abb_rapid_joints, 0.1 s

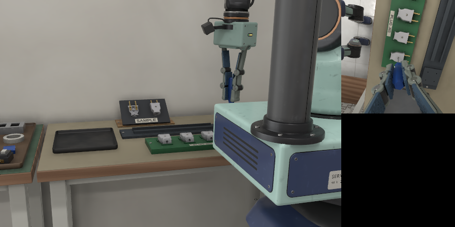R joints -26 19 -31 124 17 40 -132, 417 -6 987, 1 2 -100, 90 43 1, 16. Torso joints 408. Base. Camera -486 393 1179, 94 -24 -25, -25 -97 1
MoveAbsJ [-25.6,19.4,-30.8,123.9,16.8,40.1,-132.4], vmax, fine, tool0;
g_MoveTo 16.1;
Set_torso [408.2];
Set_base [0.0,0.0,0.0];

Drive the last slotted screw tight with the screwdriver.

MoveAbsJ [-27.8,19.8,-33.3,124.1,18.2,39.9,-121.0], vmax, fine, tool0;
g_MoveTo 0.0;
